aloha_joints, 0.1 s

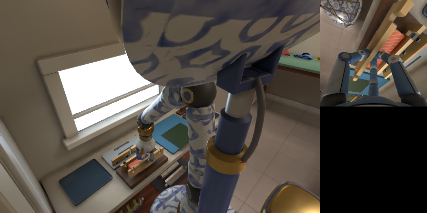R joints 24 8 27 133 -6 36 1, 396 11 91, 9 1 -100, 99 10 9, 6, tips 0 -20 146, 5 3 146, -6 3 146. Torso joints 533. Base. Camera -149 341 798, 67 -52 -54, -62 -78 -1
[0.413, 0.132, 0.467, 2.315, -0.100, 0.622, 0.022, 0.04, 0.000, -0.020, 0.146, 0.005, 0.003, 0.146, -0.006, 0.003, 0.146, 0.533, 0.000, 0.000, 0.000]

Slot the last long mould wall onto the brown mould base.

[0.411, 0.136, 0.465, 2.319, -0.104, 0.615, 0.026, 0.01, 0.000, -0.006, 0.140, -0.010, -0.006, 0.136, 0.009, -0.005, 0.136, 0.533, 0.000, 0.000, 0.000]
